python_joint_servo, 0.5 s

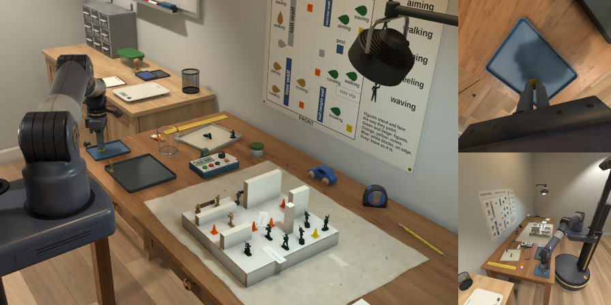R joints -59 89 23 0 68 92, 403 567 26, 0 -1 -100, -55 -84 1, 9. Torso joints 566. Base. Camera -243 -1059 861, 54 71 -45, 80 -60 2
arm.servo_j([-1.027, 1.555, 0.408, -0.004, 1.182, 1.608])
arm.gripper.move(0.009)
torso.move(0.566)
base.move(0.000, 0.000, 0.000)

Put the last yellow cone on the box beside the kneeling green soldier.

arm.servo_j([-1.028, 1.430, 0.480, -0.004, 1.235, 1.608])
arm.gripper.move(0.007)
